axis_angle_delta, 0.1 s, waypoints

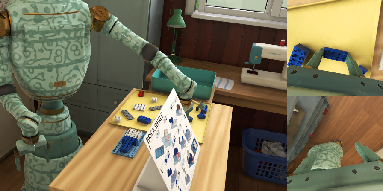R 358 -203 713, 0 0 -100, 0 -100 0, 110. L 529 461 817, 0 0 -100, 33 -94 0, 63. Base. Camera 1485 -445 1579, -74 52 -43, 55 84 7

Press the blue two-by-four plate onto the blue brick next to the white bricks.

right position: 0.0 0.0 0.0
left position: 0.0 0.0 0.0; rotation: 0.49 -0.61 -0.62 0.1; gripper: 5.3
base: 0.0 0.0 0.0
